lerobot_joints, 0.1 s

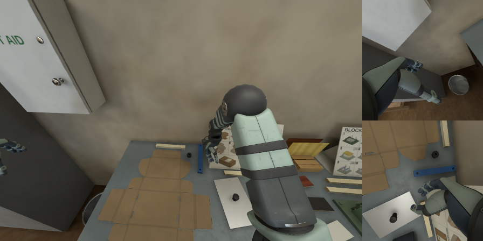R joints 132 7 -22 98 -13 -42 -14, 423 -337 162, -71 -1 -71, 71 2 -71, 34, tips 13 16 105, 20 62 105, 6 62 105, -8 34 56. L joints 146 48 35 77 52 -20 -60, 582 407 357, 0 0 -100, -100 0 0, 81, tips 13 10 103, 18 -89 104, 3 -89 105, -11 -90 102. Torso joints 819. Base. Head -22 37. Camera 137 -30 716, 74 -30 -60, -38 -93 0
{"right_j1.pos": 132.3, "right_j2.pos": 6.7, "right_j3.pos": -22.0, "right_j4.pos": 98.0, "right_j5.pos": -12.5, "right_j6.pos": -41.7, "right_j7.pos": -14.1, "right_grip.pos": 42, "right_thumb_x.pos": 12.6, "right_thumb_y.pos": 16.2, "right_thumb_z.pos": 104.6, "right_index_x.pos": 19.6, "right_index_y.pos": 62.4, "right_index_z.pos": 105.2, "right_middle_x.pos": 5.7, "right_middle_y.pos": 62.4, "right_middle_z.pos": 105.1, "right_ring_x.pos": -8.4, "right_ring_y.pos": 33.8, "right_ring_z.pos": 55.6, "left_j1.pos": 145.8, "left_j2.pos": 47.9, "left_j3.pos": 35.3, "left_j4.pos": 77.5, "left_j5.pos": 52.2, "left_j6.pos": -20.4, "left_j7.pos": -59.5, "left_grip.pos": 100, "left_thumb_x.pos": 12.6, "left_thumb_y.pos": 10.3, "left_thumb_z.pos": 103.3, "left_index_x.pos": 17.8, "left_index_y.pos": -89.0, "left_index_z.pos": 104.3, "left_middle_x.pos": 3.4, "left_middle_y.pos": -89.5, "left_middle_z.pos": 105.3, "left_ring_x.pos": -10.6, "left_ring_y.pos": -90.1, "left_ring_z.pos": 102.1, "t1.pos": 819.3, "forward.pos": 0.0, "left.pos": 0.0, "turn_left.pos": 0.0, "pan.pos": -22.2, "tilt.pos": 37.0}

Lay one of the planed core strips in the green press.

{"right_j1.pos": 132.2, "right_j2.pos": 6.9, "right_j3.pos": -22.1, "right_j4.pos": 97.9, "right_j5.pos": -12.6, "right_j6.pos": -41.7, "right_j7.pos": -14.3, "right_grip.pos": 42, "right_thumb_x.pos": 12.8, "right_thumb_y.pos": 15.9, "right_thumb_z.pos": 104.7, "right_index_x.pos": 19.6, "right_index_y.pos": 62.5, "right_index_z.pos": 105.1, "right_middle_x.pos": 5.6, "right_middle_y.pos": 61.6, "right_middle_z.pos": 105.0, "right_ring_x.pos": -8.4, "right_ring_y.pos": 33.4, "right_ring_z.pos": 55.3, "left_j1.pos": 145.9, "left_j2.pos": 47.8, "left_j3.pos": 35.3, "left_j4.pos": 77.6, "left_j5.pos": 52.3, "left_j6.pos": -20.3, "left_j7.pos": -59.4, "left_grip.pos": 100, "left_thumb_x.pos": 12.6, "left_thumb_y.pos": 10.3, "left_thumb_z.pos": 103.3, "left_index_x.pos": 17.8, "left_index_y.pos": -89.0, "left_index_z.pos": 104.3, "left_middle_x.pos": 3.4, "left_middle_y.pos": -89.5, "left_middle_z.pos": 105.3, "left_ring_x.pos": -10.6, "left_ring_y.pos": -90.1, "left_ring_z.pos": 102.1, "t1.pos": 819.3, "forward.pos": 10.2, "left.pos": 43.6, "turn_left.pos": 2.1, "pan.pos": -22.2, "tilt.pos": 37.0}
